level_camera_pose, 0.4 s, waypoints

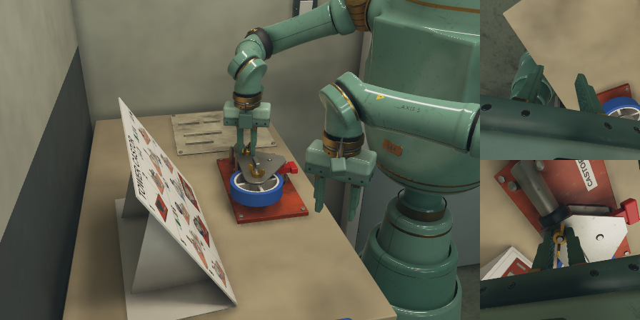R 16 535 1046, 0 100 0, 99 0 -11, 19. L 172 481 703, 1 100 0, -88 0 48, 49. Base. Camera 625, 0 47 88, 100 0 0
R504634512500600500599500489019 L543620426501600500412500548049 B500500500

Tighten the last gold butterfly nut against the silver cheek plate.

R504633511500600499588500452000
